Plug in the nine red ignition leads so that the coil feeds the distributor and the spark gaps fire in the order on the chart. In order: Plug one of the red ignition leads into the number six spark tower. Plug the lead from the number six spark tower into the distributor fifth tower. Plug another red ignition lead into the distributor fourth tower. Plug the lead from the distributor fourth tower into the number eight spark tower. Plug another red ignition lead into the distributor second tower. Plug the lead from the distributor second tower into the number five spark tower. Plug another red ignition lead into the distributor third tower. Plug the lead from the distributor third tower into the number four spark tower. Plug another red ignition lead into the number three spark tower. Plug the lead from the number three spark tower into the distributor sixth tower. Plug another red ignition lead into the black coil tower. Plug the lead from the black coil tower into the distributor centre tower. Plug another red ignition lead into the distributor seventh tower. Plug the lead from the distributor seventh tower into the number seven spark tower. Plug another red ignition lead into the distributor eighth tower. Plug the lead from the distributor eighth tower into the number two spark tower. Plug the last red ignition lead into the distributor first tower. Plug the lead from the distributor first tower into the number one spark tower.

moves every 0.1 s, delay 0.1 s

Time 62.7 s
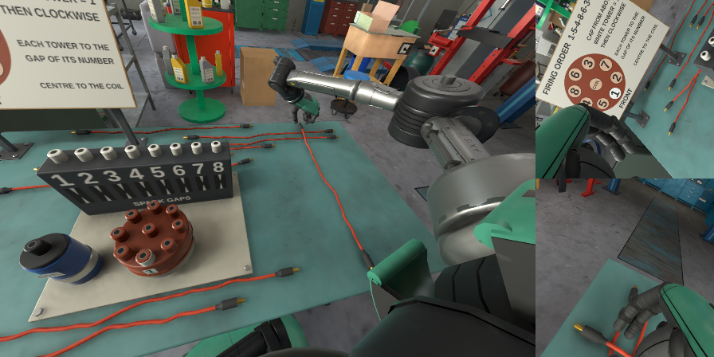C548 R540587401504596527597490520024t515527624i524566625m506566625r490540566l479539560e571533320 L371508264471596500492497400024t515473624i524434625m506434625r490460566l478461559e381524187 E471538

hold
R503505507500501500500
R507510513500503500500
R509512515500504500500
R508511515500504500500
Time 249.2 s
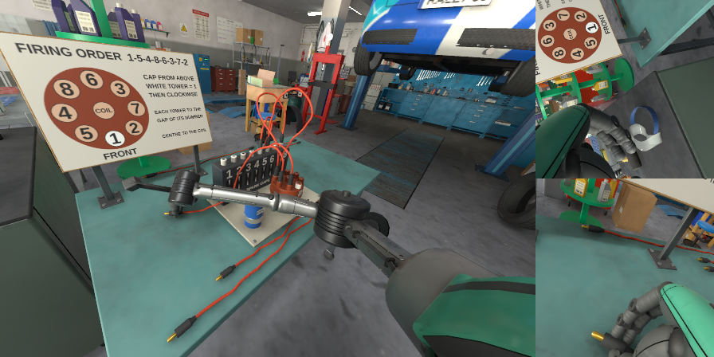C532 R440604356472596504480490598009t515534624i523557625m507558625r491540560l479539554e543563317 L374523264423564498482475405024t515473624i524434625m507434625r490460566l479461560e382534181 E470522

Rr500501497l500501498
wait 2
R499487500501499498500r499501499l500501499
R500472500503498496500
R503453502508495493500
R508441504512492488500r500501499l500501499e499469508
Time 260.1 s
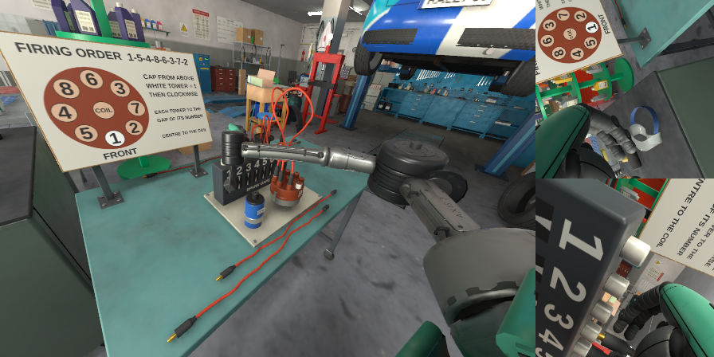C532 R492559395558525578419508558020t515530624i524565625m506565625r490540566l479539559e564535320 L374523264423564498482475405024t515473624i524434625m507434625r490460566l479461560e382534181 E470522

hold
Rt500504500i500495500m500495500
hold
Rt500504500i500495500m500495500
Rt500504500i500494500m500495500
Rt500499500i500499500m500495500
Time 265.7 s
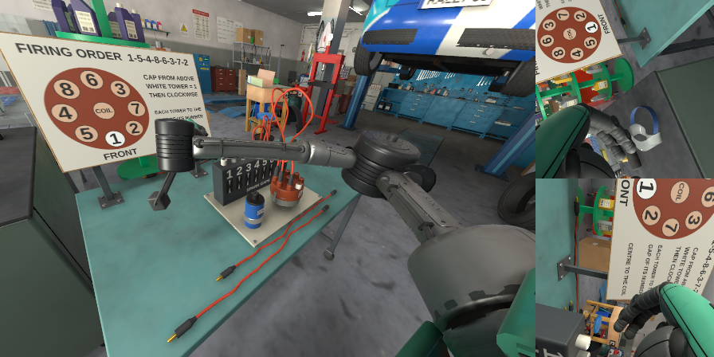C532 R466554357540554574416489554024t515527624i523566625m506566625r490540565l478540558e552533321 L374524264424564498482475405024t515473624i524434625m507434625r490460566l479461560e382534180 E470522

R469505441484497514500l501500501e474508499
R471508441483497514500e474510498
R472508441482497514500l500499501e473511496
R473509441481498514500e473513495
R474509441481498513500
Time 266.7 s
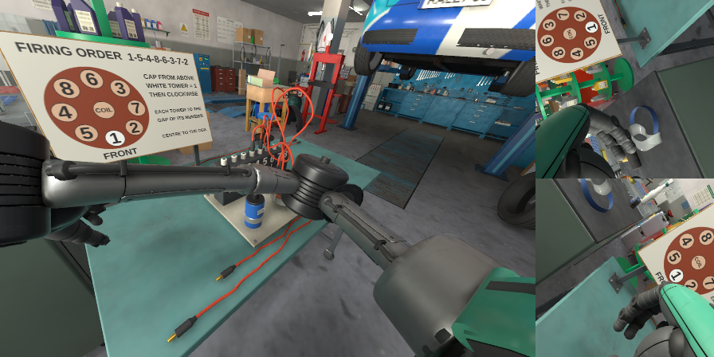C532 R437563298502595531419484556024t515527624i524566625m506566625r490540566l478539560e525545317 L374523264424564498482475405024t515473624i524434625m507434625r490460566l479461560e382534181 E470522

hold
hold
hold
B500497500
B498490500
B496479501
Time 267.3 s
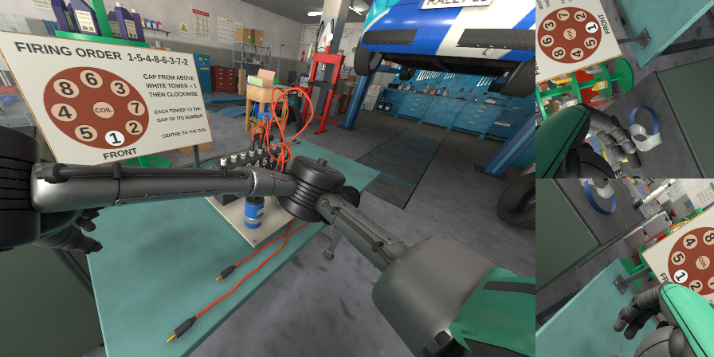C532 R437563297501596529419484556024t515527624i524566625m506566625r490540566l478539560e524546316 L374524264424565498482476405024t515473624i524434625m507434625r490460566l479461560e382534181 E470522

R504499501500500501500 B495468501
B494458501
B492450501
B491444501
B490441501
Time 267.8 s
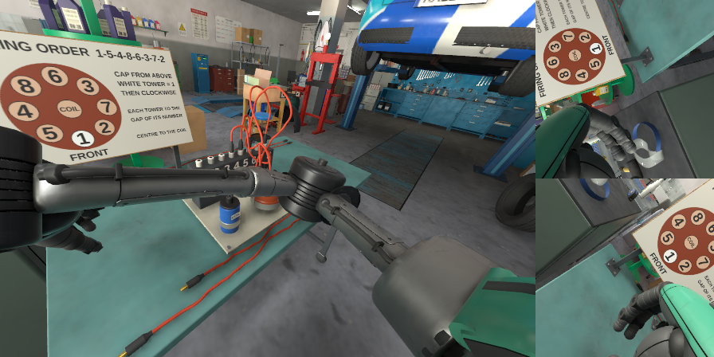C532 R437563297501596529419484556024t515527624i524566625m506566625r490540566l478539560e524546316 L374523264424565498482476405024t515473624i524434625m507434625r490460566l479461560e382534181 E470522

B490441502
B491443502
B492446501
B492452501
B493461501
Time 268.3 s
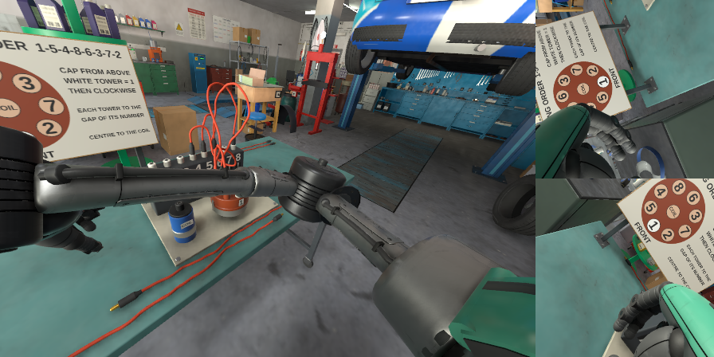C532 R437563297501596529419484556024t515527624i524566625m506566625r490540566l478539560e521546315 L374523264423564498482475405024t515473624i524434625m507434625r490460566l479461560e379534180 E470522

B495471500
B497482500
hold
hold
hold
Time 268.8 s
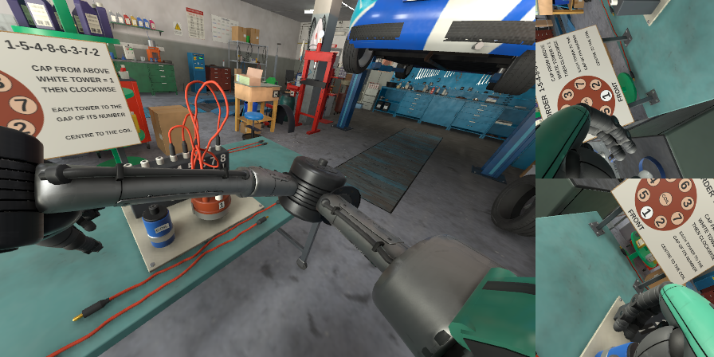C532 R437563297501596529419484556024t515527624i524566625m506566625r490540566l478539560e523546316 L374523264423564498482475405024t515473624i524434625m507434625r490460566l479461560e381534180 E470522

hold
hold
hold
hold
hold
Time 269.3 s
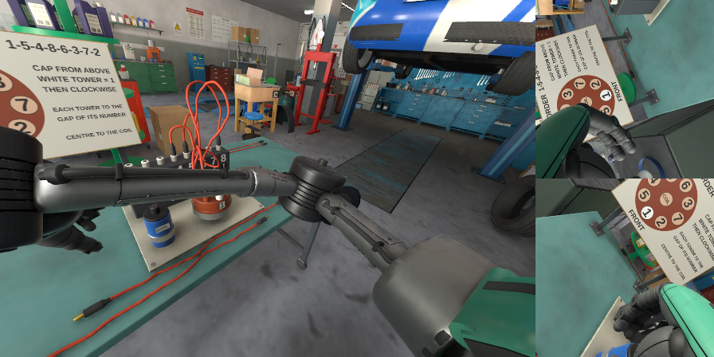C532 R437563297501596529419484556024t515527624i524566625m506566625r490540566l478539560e523546316 L374523264423564498482475405024t515473624i524434625m507434625r490460566l479461560e382534181 E470522

R500486500499500502500
R501477501497500505500
R503496500491502508500
R504527500484504511500
R504550499481506510500
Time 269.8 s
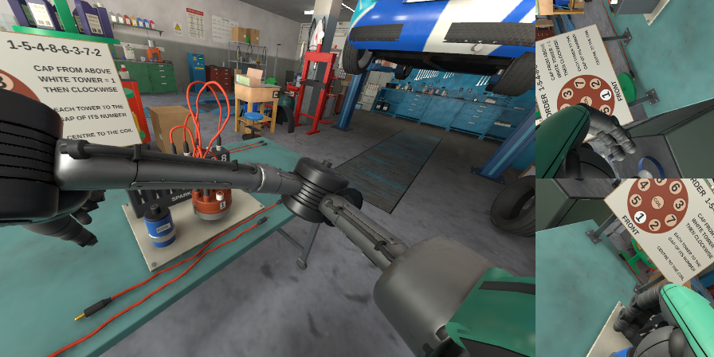C532 R437559297495597523420482558024t515527624i524566625m506566625r490540566l478539560e525547317 L374523264423564498482476405024t515473624i524434625m507434625r490460566l479461560e382534181 E470522

R503561497482506509500e529544496
R501564494484506508500e528541493
R500562492486506508500e526538490
R499549493490504506500
R498532495494503505500
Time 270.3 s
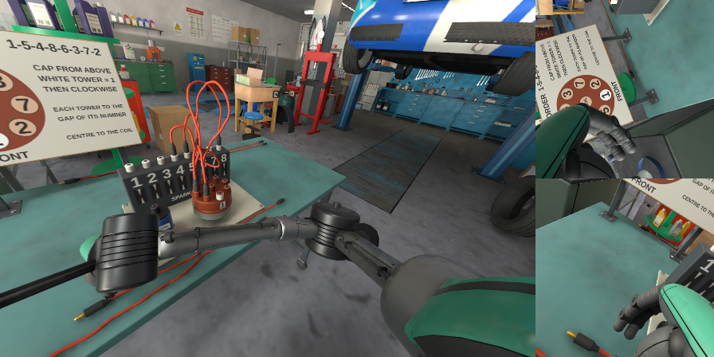C532 R437592293478597493431490571024t515527624i524566625m506566625r490540566l478539560e540569314 L374523264424564498482475405024t515473624i524434625m507434625r490460566l479461560e382534181 E470522

R499515497
R500505499
R500500500500500500500
hold
R498500500
R489502500
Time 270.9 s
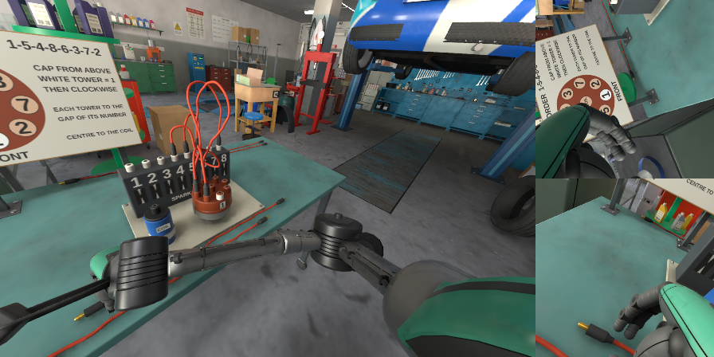C532 R436598292475596490432490573024t515527624i524566625m506566625r490540566l478539560e543574312 L374523264423564498482475405024t515473624i524434625m507434625r490460566l479461560e382534181 E470522

R480505501500499500500
R483508499
R492509498
R498510498
R499509499
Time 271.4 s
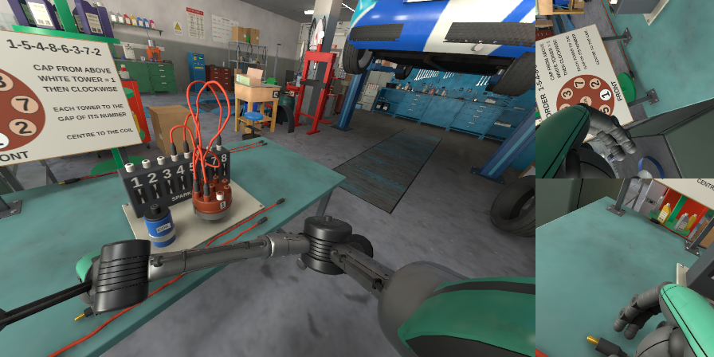C532 R430601292475596489431490572024t515527624i524566625m506566625r490540566l478539560e538576310 L374523264424564498482475405024t515473624i524434625m507434625r490460566l479461560e382534181 E470522

R500507499
R500506499
hold
hold
hold
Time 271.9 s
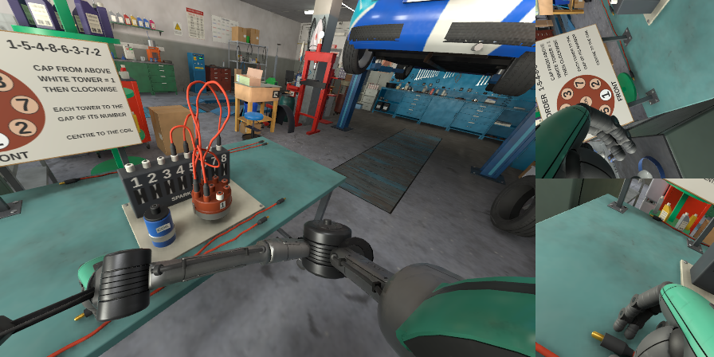C532 R430604292475596489431490572024t515528624i524566625m506566625r490540566l478539560e538577310 L374523264423564498482475405024t515473624i524434625m507434625r490460566l479461560e382534181 E470522

Rt500502500i500497500m500497500
Rt500505500i500495500m500495500
Ri500495500m500495500
Rt500505500i500495500m500495500
Rt500504500i500495500m500495500
Rt500504500i500495500m500495500
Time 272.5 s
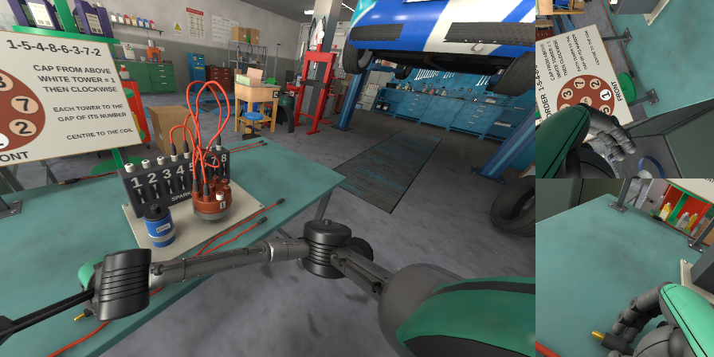C532 R430604292475596489431490572014t515532624i524561625m506561626r490540566l478539560e538577310 L374523264423564498482475405024t515473624i524434625m507434625r490460566l479461560e382534181 E470522

R500502500t500501499i500499499m500499499
Rt500511496i499495498m500495497r500500499l500501499
Rt502520492i498491496m500492495r500500497l501500497
Rt502526490i498488496m499489495
R500502500t502524491m499489495r500500497l501501497
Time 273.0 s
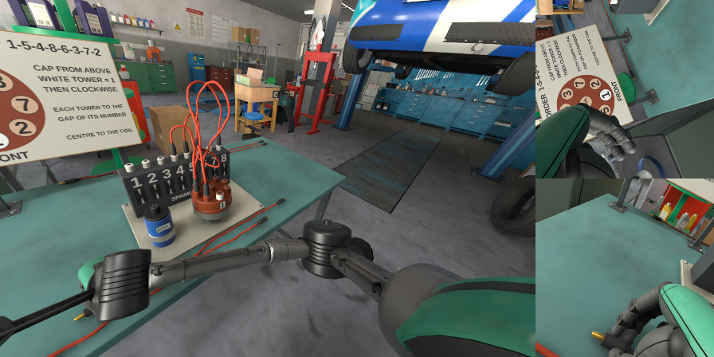C532 R429604292475596489431490572010t516534624i524559625m506559625r490540565l479539559e538577310 L374523264423564498482475405024t515473624i524434625m507434625r490460566l479461560e382534181 E470522

Rr500500497l501501497
hold
Rr500500497l500500498
R500503500
Rr500500497l500500498
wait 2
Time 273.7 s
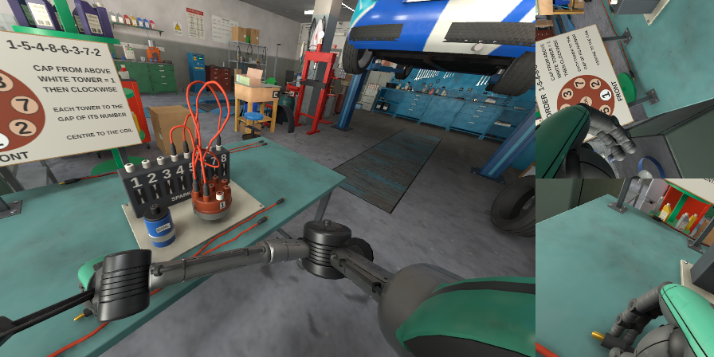C532 R429604292474596489431490572009t515535624i524558625m506559625r491540559l479540553e538577310 L374523264423564498482475405024t515473624i524434625m507434625r490460566l479461560e382534181 E470522

R500488500501499499500t503523491i497488495r499501498l500501499
R501473501503498499500
R503453502507495498500
R507440502512493497500t502516494i498492497m500491496r500502499l500501499e489467514
R510433504517492497500t502517494e490460515
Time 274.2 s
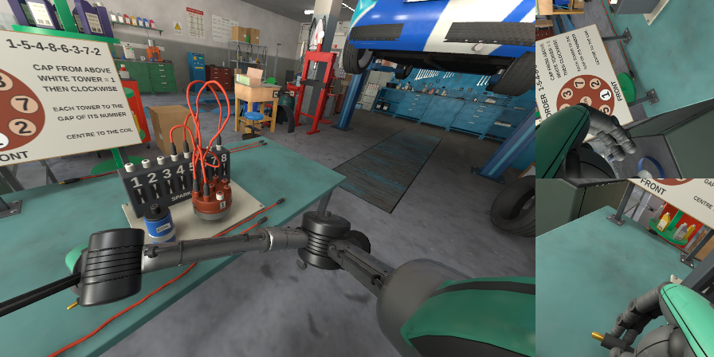C532 R431591292477597495428486568009t515535624i524558625m506559625r490541557l478541552e536573311 L374523264424564498482475405024t515473624i524434625m507434625r490460566l479461560e382534181 E470522

R512434507520491497500t502519492i498490496m500490495e492459513
R511435511522491496500t502522492i498489496m499489495e495458512
R510438515524491495500t503523491i498488495m499488494e497457510
R507441522526492495500e500457507
R504446528527493494500t502516494i498492497m500491496e503460505
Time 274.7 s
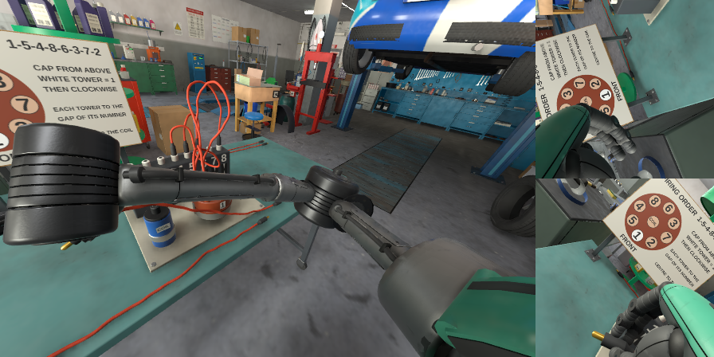C532 R436557299482594530417469546009t516535624i524558625m506559625r490543556l478542551e532551318 L374523264423564498482475405024t515473624i524434625m507434625r490460566l479461560e382534181 E470522

R500453535527495493500t501515495m500492496e505464503
R496460541526496492500t501518494i498491497m500491496
R493469546526496491500t502520492i498489496m499489495
R491479550526496490500t502523490i498488495m499488494
R490494555525497488500t502523491
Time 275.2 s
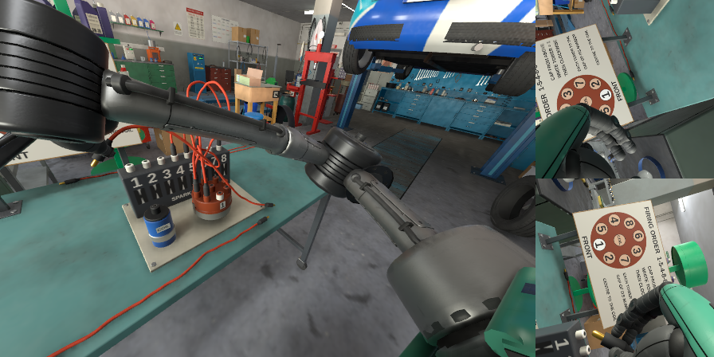C532 R435534321490571569409466522009t516535624i523558625m506559625r490543556l478542551e535534320 L374523264423564498482475405024t515473624i524434625m507434625r490460566l479461560e382534181 E470522

R489508559523497486500e506496501
R489523558521497486500e505502501
R490534556519497486500e503509501
R492542553517496486500e501514501
R494546548515496487500e501516501
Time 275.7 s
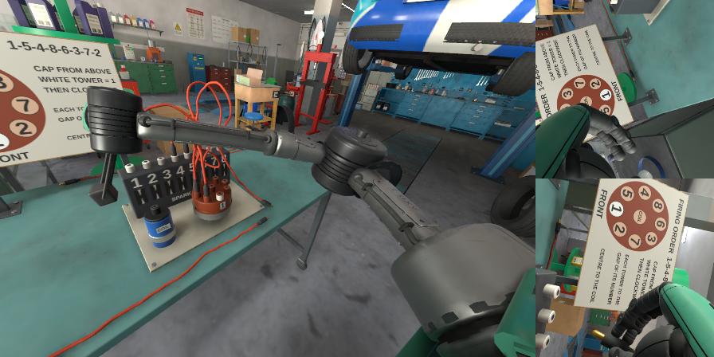C532 R430542352501541591401485508008t516535624i523558625m506558625r490543556l478542551e537533320 L374524264423564498482475405024t515473624i524434625m507434625r490460566l479461560e382534181 E470522

R497539536511496490500e501513501
R499527523507496493500
R500514511
Rt500515494i499492497m499492496
hold
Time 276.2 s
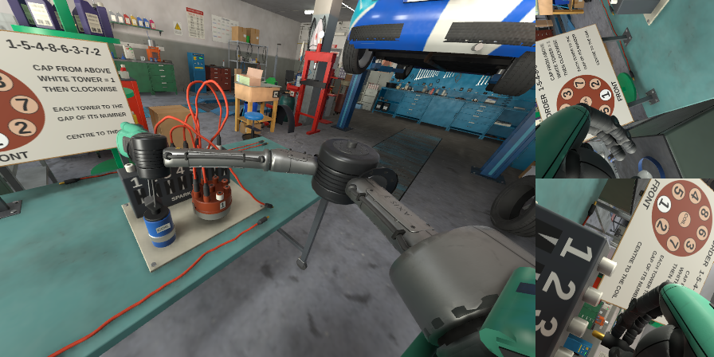C532 R429555367501527596400498502008t516535624i523558625m506558625r490543556l478542551e537538320 L374523264423564498482475405024t515473624i524434625m507434625r490460566l479461560e382534180 E470522

R500501499500500500500
R500501500t500515495
hold
hold
R501500499498500498500
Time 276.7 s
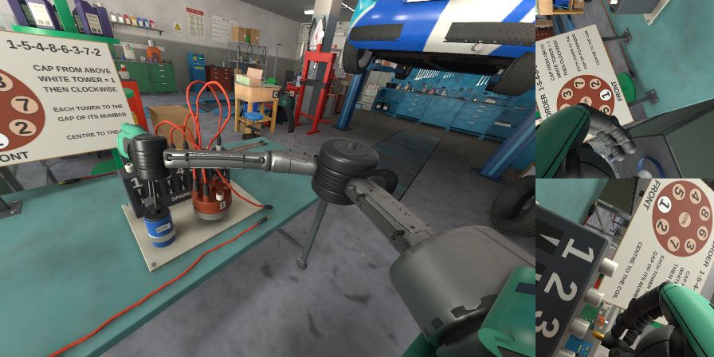C532 R429555367501527596400498502009t516534624i524558625m505558625r490543556l478542551e537538320 L374523264424564498482475405024t515473625i524434625m507434625r490460566l479461560e382534181 E470522

R501500499496500497500
R500499500495500496500
R500500499495500496500
R500500499
R500502500499500499500
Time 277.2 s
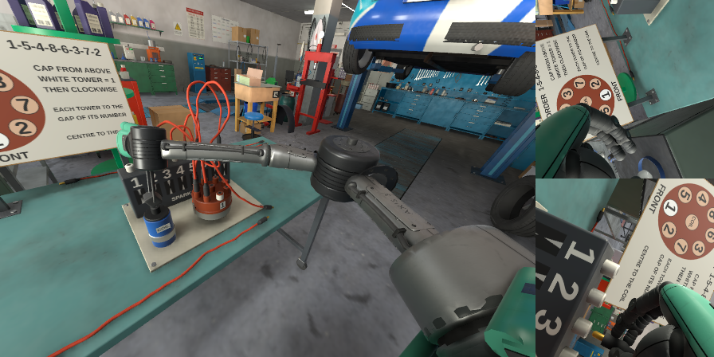C532 R429556366503533594400504501009t516534624i524558625m505558625r490543556l478542551e536537320 L374523264423564498482475405024t515473624i524434625m507434625r490460566l479461560e382534181 E470522

R500503500t499516495i499493498
R500504499
R500505499
R500505500
R501503500
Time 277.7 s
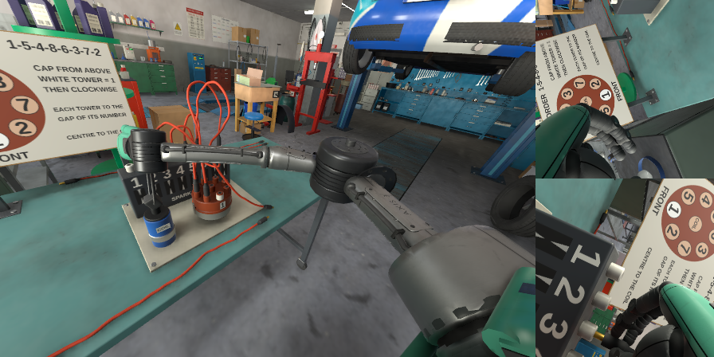C532 R429558366503533594400504501009t515534624i524558625m505558625r490543556l478542551e536537320 L374523264424564498482475405024t515473624i524434625m507434625r490460566l479461560e382534181 E470522

Rt500518493i498492497m500491496
Rt500521492i498491496m500490495
Rt501523491i498489496m500489495
Rt502527488i498487495m500487493
R501503501499500501500t503533483i497484493m500483491
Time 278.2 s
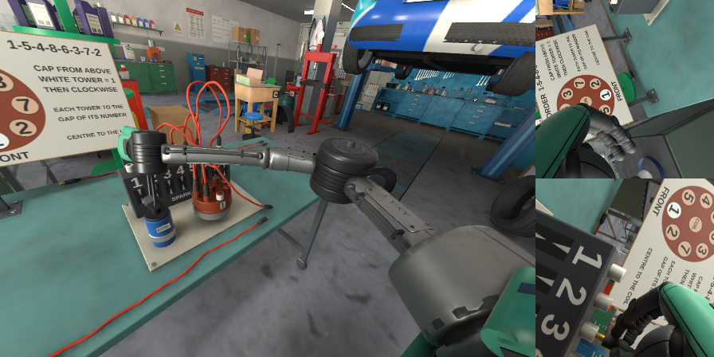C532 R429558366503533594400504501008t515535624i524557625m505558625r490543556l478542551e536538320 L374523264424564498482475405024t515473624i524434625m507434625r490460566l479461560e382534181 E470522

R501505501498500502500t503534483
R502507502496500502500t503535482i496483492m499481490
R502510503495500503500
R502510503495501504500
R503510503496501504500
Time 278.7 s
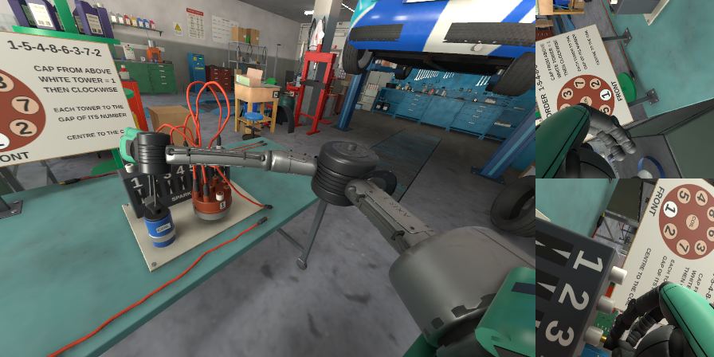C532 R429560366500538592400499501006t512536623i524555624m500558625r490543556l478542551e537539321 L374523264423564498482476405024t515473624i524434625m507434625r490460566l479461560e382534181 E470522

R502510504496500503500t509535482i497486494m505480489
R502512505496500503500
hold
Ri495487494m500479489
R502510504498501499500
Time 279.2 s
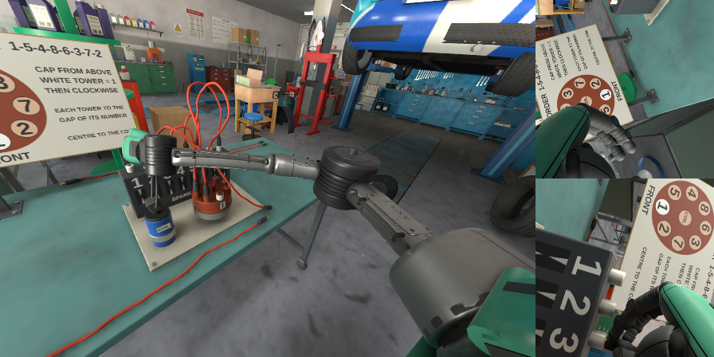C532 R429561367498542591400493501005t512537623i526553624m506560626r490543556l478542551e539541321 L374523264423564498482476405024t515473624i524434625m507434625r490460566l479461560e382534181 E470522

hold
hold
R501505504502500496500
R500503503505500493500
R500501503507501492500
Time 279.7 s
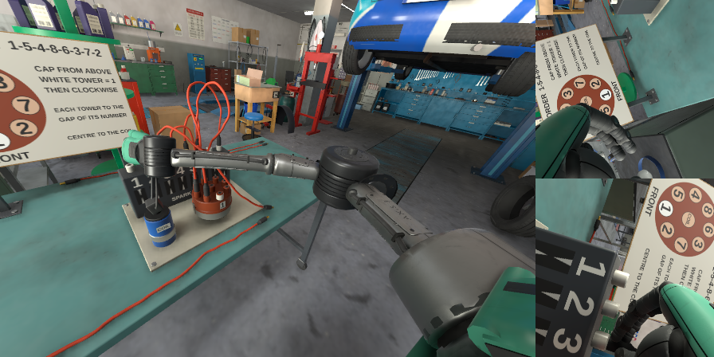C532 R429562366499541591400496500004t510537623i523554624m509559625r490543556l478542551e538541321 L374523264423564498482476405024t515473624i524434625m507434625r490460566l479461560e382534181 E470522

R499499502507501493500e493492499
R500498502504501495500
hold
R501498503
hold
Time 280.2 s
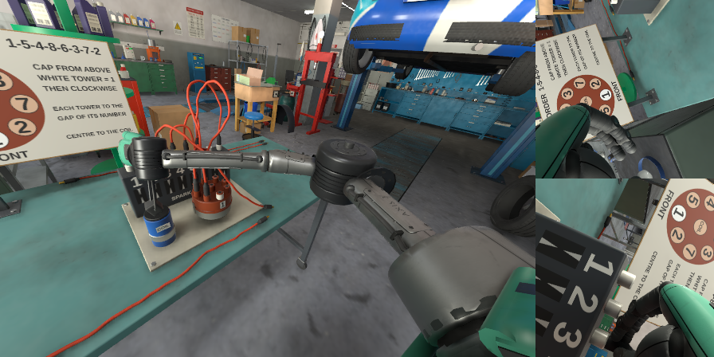C532 R429561365503535594400504501004t511537623i523554624m509558625r490543556l478542551e536538320 L374523264424564498482476405024t515473624i524434625m507434625r490460566l479461560e382534181 E470522

R500500500500500500500
hold
hold
hold
Rt508530486i498488495m496483491
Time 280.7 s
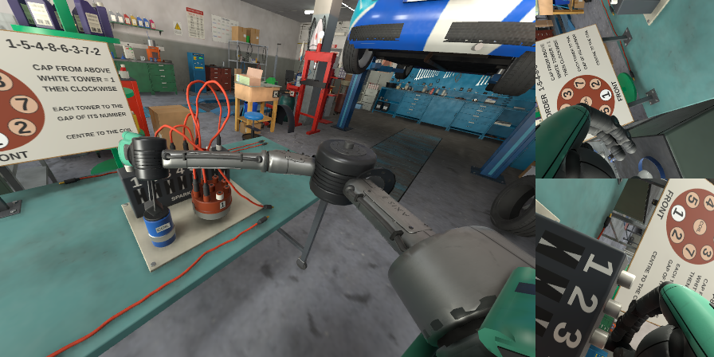C532 R429561365502535594400504501004t511537623i523554624m509558625r490543556l478542551e536538320 L374523264423564498482475405024t515473624i524434625m507434625r490460566l479461560e382534181 E470522

Rt503513496i499495498m498493497
Rt500499500i500501500m500501500
Rt500499500
Rt500499499i500503500m501502499
Rt501499499i500503500m500502499
